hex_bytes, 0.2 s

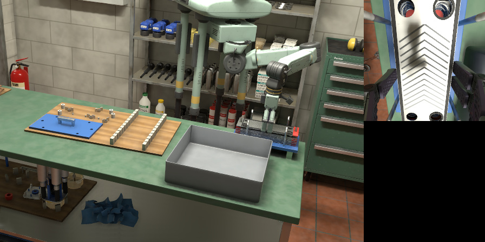R 427 763 1682, 0 100 0, -28 0 -96, 89. Base. Camera 870, 3 42 91, 100 -7 0

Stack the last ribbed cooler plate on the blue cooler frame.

8047FC83980080080055A800800800
